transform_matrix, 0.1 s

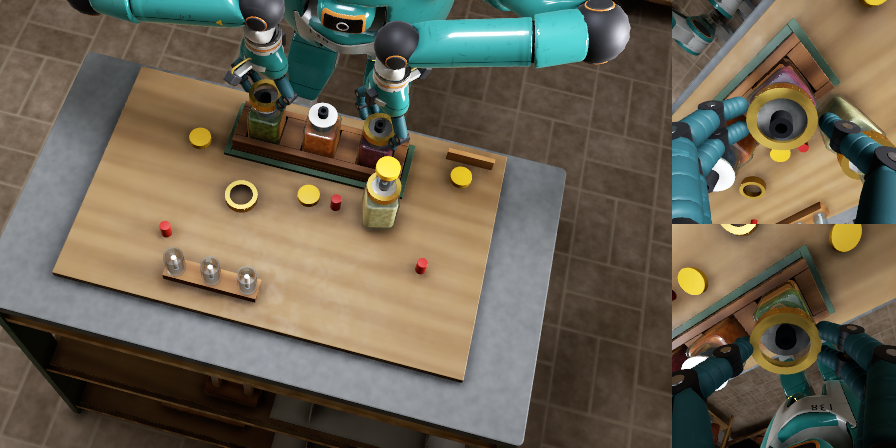R 376 -84 168, -2 1 -100, -45 -89 0, 51, tips 0 -34 145, 12 34 146, -12 34 146. L 375 126 150, 0 0 -100, 70 71 -1, 59, tips 0 39 145, 12 -38 146, -12 -38 147. Base. Camera 1229 186 1479, -44 -6 -90, -25 97 6
right matrix: 0.892 -0.453 -0.019 0.376 -0.452 -0.892 0.014 -0.084 -0.023 -0.004 -1.000 0.168; gripper: 0.051; thumb: 0.000 -0.034 0.145; index: 0.012 0.034 0.146; middle: -0.012 0.034 0.146
left matrix: -0.715 0.699 -0.004 0.375 0.699 0.715 -0.004 0.126 0.000 -0.006 -1.000 0.150; gripper: 0.059; thumb: 0.000 0.039 0.145; index: 0.012 -0.038 0.146; middle: -0.012 -0.038 0.147
base: 0.000 0.000 0.000

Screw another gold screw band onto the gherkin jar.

right matrix: 0.892 -0.452 -0.022 0.376 -0.452 -0.892 0.014 -0.084 -0.026 -0.002 -1.000 0.162; gripper: 0.036; thumb: 0.000 -0.014 0.140; index: 0.012 0.018 0.143; middle: -0.012 0.017 0.142
left gripper: 0.040; thumb: 0.000 0.034 0.145; index: 0.012 -0.033 0.146; middle: -0.012 -0.033 0.147
